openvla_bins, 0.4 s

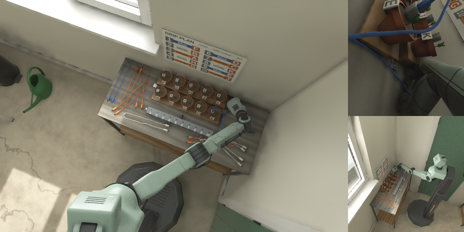R 394 -58 1578, 41 -5 91, -54 -81 20, 12, tips 22 34 128, 23 78 130, 8 53 89, -13 48 79. Base. Camera 1519, 0 -24 -97

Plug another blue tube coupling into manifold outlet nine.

128 128 129 128 128 128 13 128 132 128 128 124 128 128 128 128 128 128 128 128 128 128
